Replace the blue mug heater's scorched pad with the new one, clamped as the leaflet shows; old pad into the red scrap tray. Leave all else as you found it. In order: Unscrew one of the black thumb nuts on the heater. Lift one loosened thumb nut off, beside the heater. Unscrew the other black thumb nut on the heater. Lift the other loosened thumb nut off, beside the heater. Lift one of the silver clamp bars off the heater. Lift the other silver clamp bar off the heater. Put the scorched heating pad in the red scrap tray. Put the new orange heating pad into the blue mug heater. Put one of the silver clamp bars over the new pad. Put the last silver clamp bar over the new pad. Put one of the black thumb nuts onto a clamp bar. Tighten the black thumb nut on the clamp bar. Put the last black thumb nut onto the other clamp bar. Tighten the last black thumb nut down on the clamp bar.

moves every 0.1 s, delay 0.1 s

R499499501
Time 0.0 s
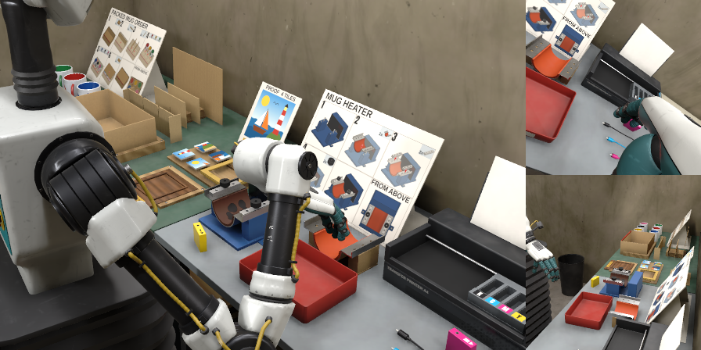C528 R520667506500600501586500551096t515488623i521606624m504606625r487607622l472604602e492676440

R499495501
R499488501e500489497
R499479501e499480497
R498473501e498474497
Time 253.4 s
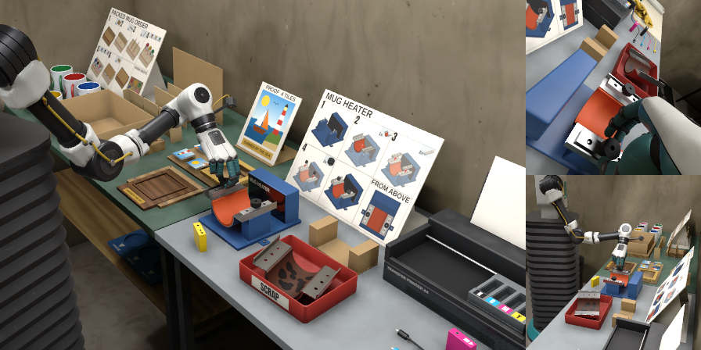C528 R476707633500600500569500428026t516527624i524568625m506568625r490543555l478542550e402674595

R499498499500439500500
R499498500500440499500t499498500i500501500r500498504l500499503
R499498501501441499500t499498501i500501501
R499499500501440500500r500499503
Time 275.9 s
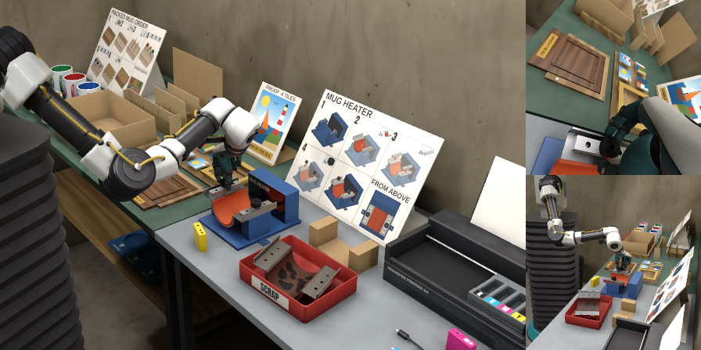C528 R476707632501600500456501590030t515524624i524569625m506569625r490540566l479539560e429660556

R498498501500446501500t501512498i499495499m500495499r500500497l500500498
R497497501499463501500t502518495i499492498m500492497l501500497
R497497500499484501500t501518494i499490497r500500497l501501497
Rt500519494i499488497m500494498r500500497
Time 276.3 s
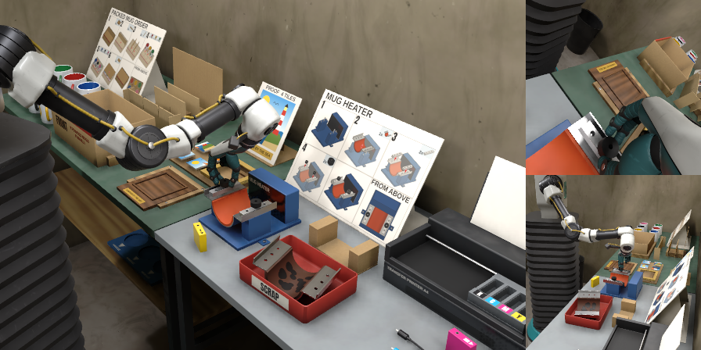C528 R476707633500600501412500548023t517528624i523570625m506564623r490540563l479539557e433656579

Rl501501498
R497497498i500487497r500500497l500500498
R497497498499502500500l500500498
R498498498499519500500
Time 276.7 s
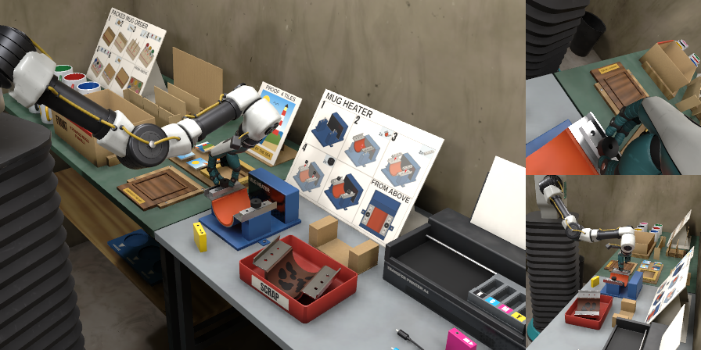C528 R476707633500600501412500548023t516529624i523570625m506563624r490540560l479540555e433656581

R498498498499540500500r500501497l500501498
R497497498499552500500t501520494i499487497m499495499l500501498
R497497498500554500500
R497497499501552500500t507519495m500492498r500501499l500501498
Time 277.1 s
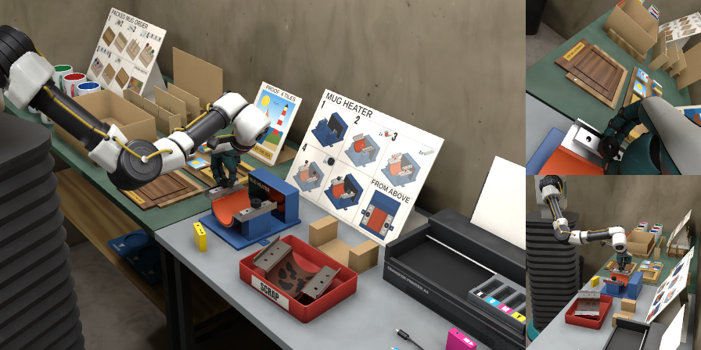C528 R476707632501600499449501586018t511531623i524565625m506563624r490541557l478541552e431659565

R497497500501550500500
R496497501501550500500t509518494i498490497m500491496r500501499
R497498501501549500500
R497498501501550500500
